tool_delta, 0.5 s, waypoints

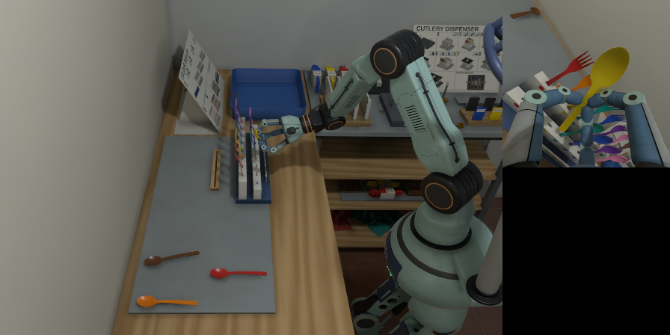R 37 905 1201, -94 32 -11, -24 -42 88, 7, tips 0 -14 132, 8 6 131, -8 6 131. Base. Camera 1973, 1 65 76, 100 -2 0

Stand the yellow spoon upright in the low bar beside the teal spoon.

R444522508494522548493t500505497i497497498m503496498 B500500500
